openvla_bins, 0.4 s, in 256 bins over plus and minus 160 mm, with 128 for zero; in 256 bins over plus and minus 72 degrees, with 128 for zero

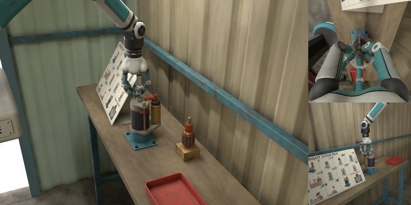R -75 -46 1302, 0 89 45, 85 24 -48, 28, tips 0 -22 146, 20 -6 147, 13 17 147, -13 17 147, -21 -7 146. Camera 757, 0 -89 -45

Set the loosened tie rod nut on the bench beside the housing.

128 128 128 128 195 162 27 128 132 128 124 129 128 125 124 128 131 124 128 132 129 128
